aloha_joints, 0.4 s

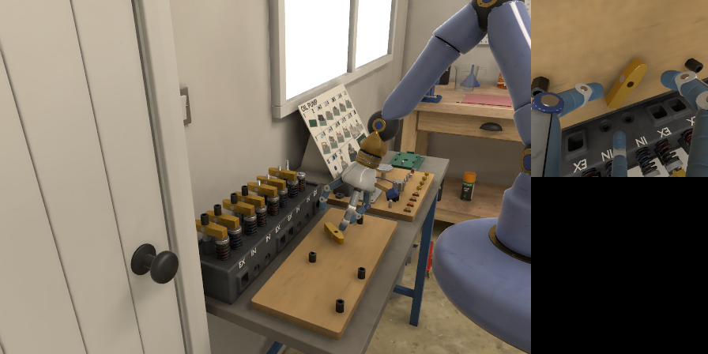R joints 56 39 43 127 -19 15 -55, 467 -54 74, 26 27 -93, 57 73 37, 82, tips 0 -29 147, 51 29 147, -52 30 147. Torso joints 579. Base. Camera 142 823 594, 49 -77 -40, -85 -52 -3
[0.976, 0.679, 0.742, 2.208, -0.336, 0.255, -0.968, 0.58, 0.000, -0.029, 0.147, 0.051, 0.029, 0.147, -0.052, 0.030, 0.147, 0.579, 0.000, 0.000, 0.000]

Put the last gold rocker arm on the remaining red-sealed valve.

[0.544, 0.586, 0.493, 2.045, -0.380, 0.527, -0.682, 0.51, 0.000, -0.046, 0.147, 0.034, 0.020, 0.146, -0.036, 0.020, 0.147, 0.579, 0.000, 0.000, 0.000]
